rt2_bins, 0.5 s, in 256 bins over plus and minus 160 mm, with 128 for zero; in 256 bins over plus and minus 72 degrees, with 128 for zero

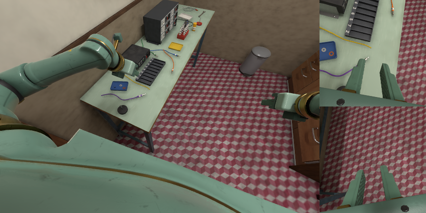R 459 -277 1065, 57 7 -82, 11 -99 -1, 28. L 456 276 1045, 57 -7 -82, -10 -99 1, 28. Base. Camera 105 24 1431, 49 17 -86, 33 -94 0

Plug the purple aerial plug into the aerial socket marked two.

0 128 128 128 128 128 128 190 128 128 128 128 128 128 191 118 155 127
